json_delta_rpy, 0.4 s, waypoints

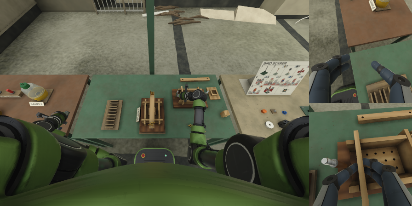R 589 -240 88, 55 -10 -83, -5 -99 9, 6, tips 0 -12 145, 12 11 147, -12 11 146. L 301 558 242, 16 51 -85, 95 -31 0, 50, tips 0 34 145, 12 -33 146, -12 -33 147. Base. Head 0 62. Camera 97 1 875, 47 0 -88, 0 -100 0

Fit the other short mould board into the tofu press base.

{"right": {"position": {"x": 0.1, "y": -0.1, "z": -12.4}, "grip": 0.00, "thumb": {"thumb_x": 0.0, "thumb_y": 19.3, "thumb_z": -9.2}, "index": {"index_x": 0.0, "index_y": -19.6, "index_z": -9.0}, "middle": {"middle_x": 0.0, "middle_y": -17.5, "middle_z": -8.6}}, "left": {"position": {"x": 0.0, "y": -0.1, "z": 0.0}, "grip": 0.40, "thumb": {"thumb_x": 0.0, "thumb_y": -0.7, "thumb_z": -0.1}, "index": {"index_x": 0.0, "index_y": 0.3, "index_z": -0.1}, "middle": {"middle_x": 0.0, "middle_y": 0.6, "middle_z": -0.1}}, "base": {"forward": -0.2, "left": -0.1, "turn_left": 0.0}}
